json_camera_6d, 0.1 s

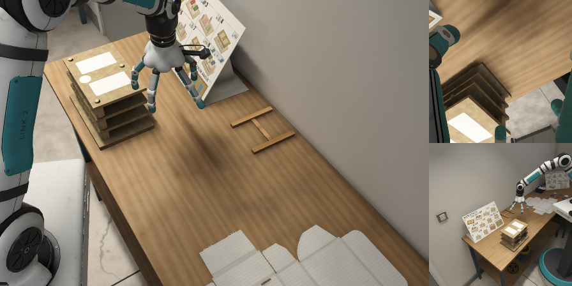R -124 -145 1080, -4 63 78, -84 40 -36, 146, tips 0 -82 146, 113 -36 129, 48 66 147, -48 65 147, -113 -36 129. Base. Camera 984, 4 -64 -77
{"arm": {"position": [-0.124, -0.145, 1.080], "rotation": [0.538, 0.669, -0.514, -0.842, 0.399, -0.362], "gripper": 0.146, "thumb": [0.000, -0.082, 0.146], "index": [0.113, -0.036, 0.129], "middle": [0.048, 0.066, 0.147], "ring": [-0.048, 0.065, 0.147], "little": [-0.113, -0.036, 0.129]}, "base": [0.000, 0.000, 0.000]}

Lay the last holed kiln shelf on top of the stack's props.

{"arm": {"position": [-0.107, -0.138, 1.073], "rotation": [0.538, 0.664, -0.519, -0.842, 0.395, -0.367], "gripper": 0.146, "thumb": [0.000, -0.082, 0.146], "index": [0.113, -0.036, 0.129], "middle": [0.047, 0.066, 0.147], "ring": [-0.048, 0.065, 0.147], "little": [-0.112, -0.036, 0.129]}, "base": [0.000, 0.000, 0.000]}
